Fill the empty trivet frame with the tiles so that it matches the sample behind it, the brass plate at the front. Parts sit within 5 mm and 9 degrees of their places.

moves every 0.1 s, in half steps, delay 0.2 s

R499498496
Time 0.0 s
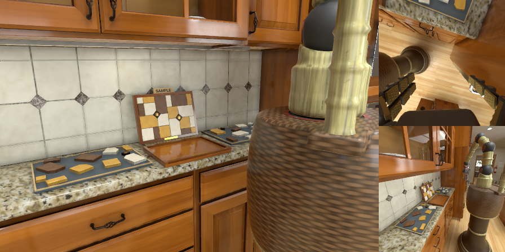C514 R648528503500600499563500578132e606389435

R499496496
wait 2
Re500508500
Re499512496
hold
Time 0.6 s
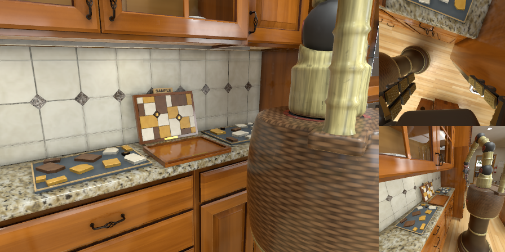C514 R648527503500600499563501578132e606389435

Re499512496
Re497514495
Re496518493
R501494498e496516491
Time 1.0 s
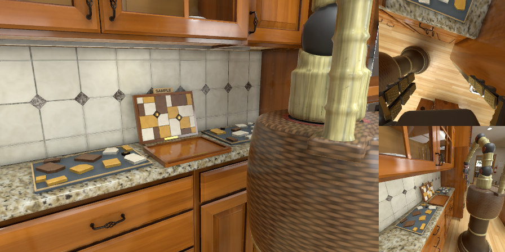C514 R648528503500600499563500578132e606391434

Re496520491
Re496522491
Re494522491
Re493524489
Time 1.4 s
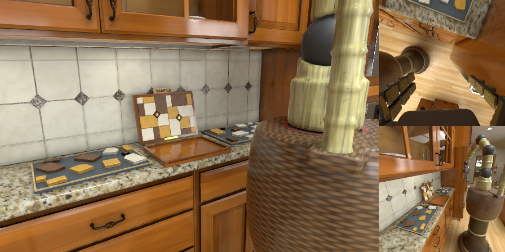C514 R648528503500600499563501578132e604394432

Re493526489
Re493526489
Re493526489
Re493528489
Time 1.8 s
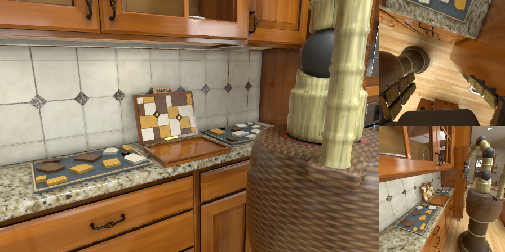C514 R648527503500600499563500578132e602399429

Re493528489
Re493526489
Re494526491
Re494526491
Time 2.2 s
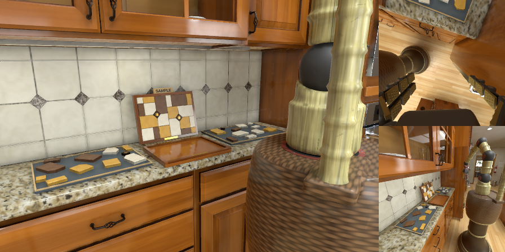C514 R648527503500600499563500578132e601404426

Re494526493
R499496496e494524493
Re496522493
Re497522495
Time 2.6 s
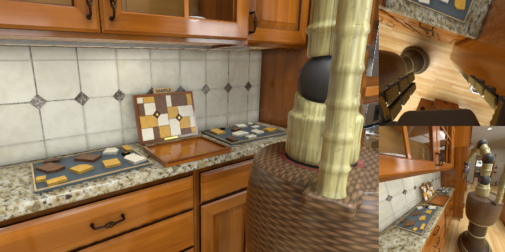C514 R648527503500600499563500578132e599409424

Re497522495
Re497522497
Re497522497
Re497522497
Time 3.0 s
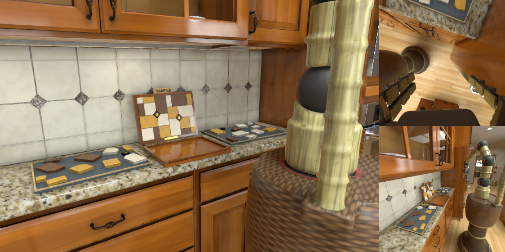C514 R648527503500600499563500578132e598414422

Re497522497
Re497522497
Re497522497
Re497522497
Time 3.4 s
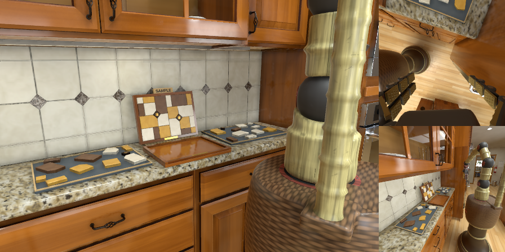C514 R648527503500600499563501578132e597418420

Re497520497
Re497520497
Re498520499
Re498520499
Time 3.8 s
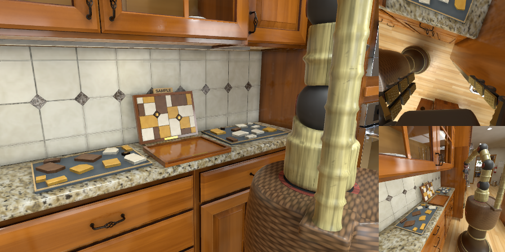C514 R648527503500600499563500578132e596422419

Re498518499
Re500518498
Re500518498
Re500518498
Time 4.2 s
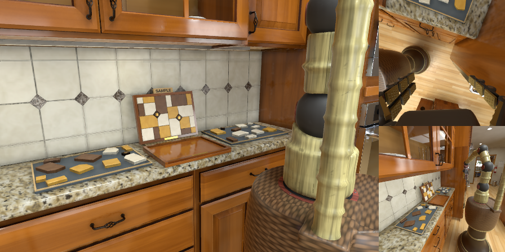C514 R648527503500600499563500578132e596426418

Re500518498
Re500518498
Re500518498
Re500518498
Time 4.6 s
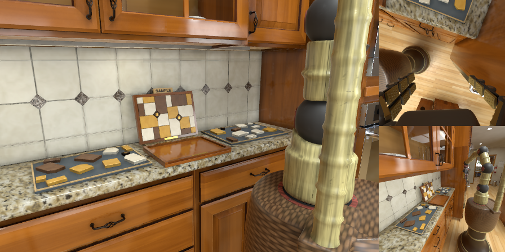C514 R648527503500600499563501578132e595429417

Re500518498
Re500518498
Re500518500
Re500516500
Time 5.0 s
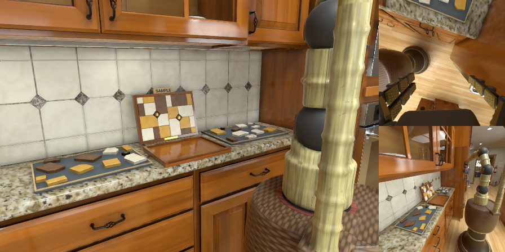C514 R648527503500600499563501578132e595433416

Re500514500
Re500514500
Re500516500
Re500516500
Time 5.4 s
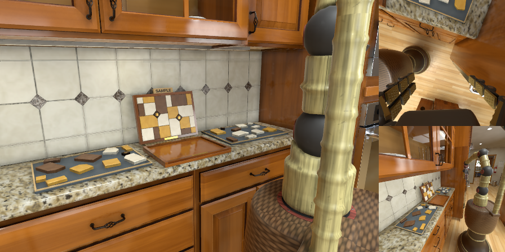C514 R648527503500600499563501578132e594436416

Re500516500
Re500516500
Re500516500
Re500514500
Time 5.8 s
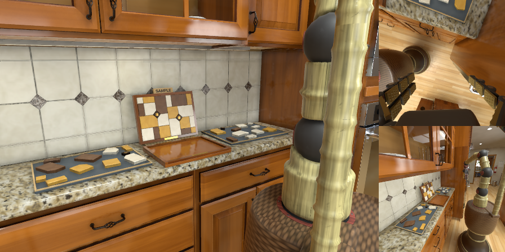C514 R648527503500600499563501578132e594439415

Re500514500
Re500514500
Re500514500
Re500514500
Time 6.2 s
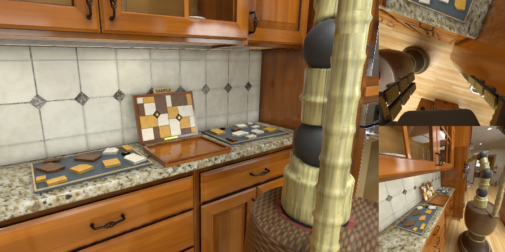C514 R648527503500600499563501578132e594442415

Re500514500
Re500514500
Re500514500
Re500514502
